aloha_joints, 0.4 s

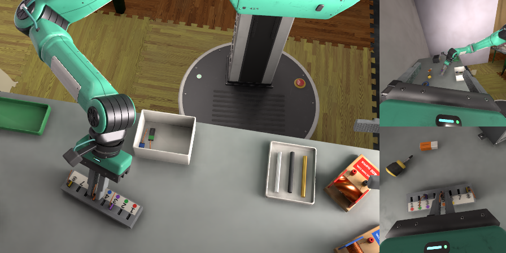R joints 30 59 -32 119 -144 89 63, 597 -404 36, 51 -22 -83, -40 -92 0, 11. L joints 44 13 -6 106 101 -86 127, 581 80 323, -3 -100 -7, -93 5 -36, 110. Torso joints 548. Camera 839 -181 903, -43 -3 -90, -8 100 0
[0.776, 0.234, -0.096, 1.844, 1.760, -1.494, 2.208, 1.00, 0.528, 1.030, -0.557, 2.084, -2.518, 1.545, 1.098, 0.10, 0.548]

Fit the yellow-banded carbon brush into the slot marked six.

[0.776, 0.234, -0.096, 1.844, 1.760, -1.494, 2.208, 1.00, 0.568, 1.035, -0.540, 2.101, -2.478, 1.594, 1.087, 0.10, 0.548]
